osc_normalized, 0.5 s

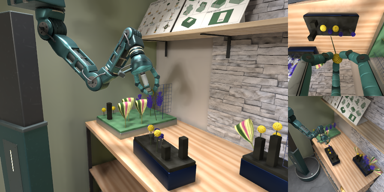R 156 -511 336, 29 -24 -92, 87 47 15, 19, tips 0 -16 149, 16 9 151, -16 9 151. Base. Camera -569 -897 489, 85 49 -21, 50 -86 1

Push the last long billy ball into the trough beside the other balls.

[0.080, 0.228, -0.539, 0.292, -0.118, -0.098, 0.95, 0.000, 0.000, 0.000, -0.001, -0.007, 0.000, 0.000, 0.000, 0.000, 0.000, 0.000, 0.000]
